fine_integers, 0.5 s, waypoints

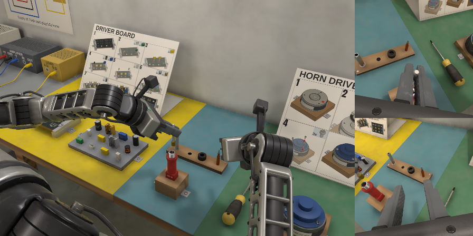R 529 -231 213, 59 58 -56, 70 -71 0, 30. L 509 -71 197, 67 -40 -62, -52 -86 0, 4. Base. Camera -53 -470 691, 69 48 -55, 57 -82 1
52856,-23072,21343,-23071,-9450,-12330,2981,50920,-7078,19660,25438,-7140,12243,447,0,0,0

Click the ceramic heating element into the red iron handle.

52880,-23066,21330,-23081,-9449,-12327,2981,50021,-7283,18401,25361,-7278,12168,16,-25,-2,-1
